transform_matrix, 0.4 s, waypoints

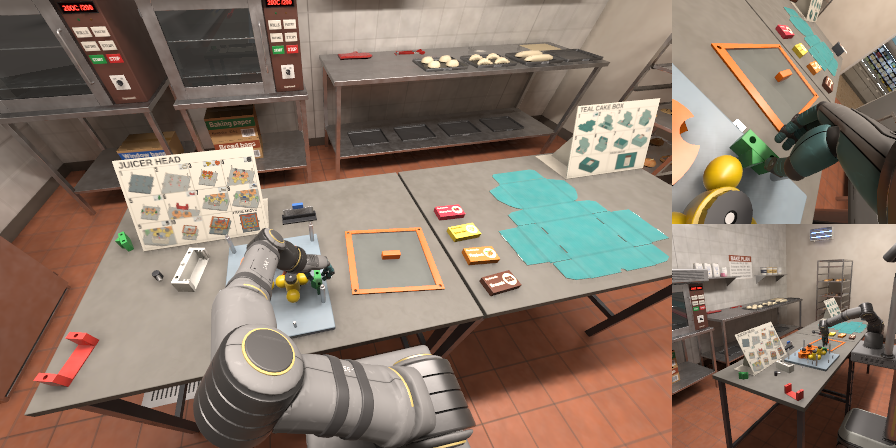R 405 117 88, 3 1 -100, 6 -100 -1, 21, tips 12 23 105, 17 56 105, 3 57 105. Base. Head -12 47. Camera 17 144 712, 67 -14 -73, -20 -98 0
matrix: 0.998 0.056 0.030 0.405 0.056 -0.998 0.007 0.117 0.030 -0.006 -1.000 0.088; gripper: 0.021; thumb: 0.012 0.023 0.105; index: 0.017 0.056 0.105; middle: 0.003 0.057 0.105
base: 0.000 0.000 0.000
head: -0.202 0.819

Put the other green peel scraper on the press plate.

matrix: 0.934 0.356 0.022 0.452 0.356 -0.935 0.005 0.169 0.022 0.003 -1.000 0.121; gripper: 0.033; thumb: 0.013 0.016 0.105; index: 0.017 0.062 0.105; middle: 0.004 0.062 0.105
